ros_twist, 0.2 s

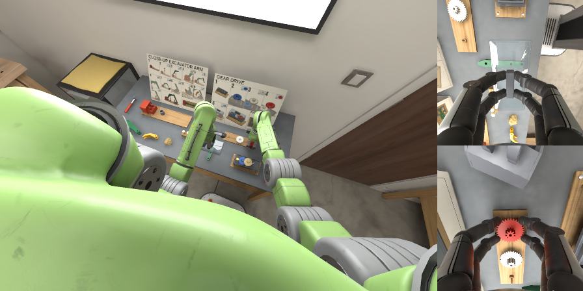R 542 -19 24, 0 0 -100, -100 -5 0, 28, tips 19 -22 146, 18 22 147, -18 27 147, -18 -26 147. L 384 199 156, 0 0 -100, -100 -4 0, 7, tips 19 11 146, 18 -12 146, -18 -11 146, -18 12 146. Base. Camera 89 23 861, 38 16 -91, 38 -93 0

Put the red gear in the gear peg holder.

right_twist: {linear: {x: 0.001, y: 0.000, z: 0.015}, angular: {x: 0.00, y: 0.00, z: 0.00}}
right_gripper: {position: 0.042}
right_thumb: {thumb_x: 0.000, thumb_y: -0.030, thumb_z: 0.000}
right_index: {index_x: 0.000, index_y: 0.035, index_z: 0.000}
right_middle: {middle_x: 0.000, middle_y: 0.017, middle_z: 0.000}
right_ring: {ring_x: 0.000, ring_y: -0.021, ring_z: 0.000}
left_twist: {linear: {x: 0.000, y: 0.000, z: 0.000}, angular: {x: 0.00, y: 0.00, z: 0.00}}
left_gripper: {position: 0.000}
left_thumb: {thumb_x: 0.000, thumb_y: 0.000, thumb_z: 0.000}
left_index: {index_x: 0.000, index_y: 0.000, index_z: 0.000}
left_middle: {middle_x: 0.000, middle_y: 0.000, middle_z: 0.000}
left_ring: {ring_x: 0.000, ring_y: 0.000, ring_z: 0.000}
cmd_vel: {linear: {x: 0.000, y: 0.000}, angular: {z: 0.00}}
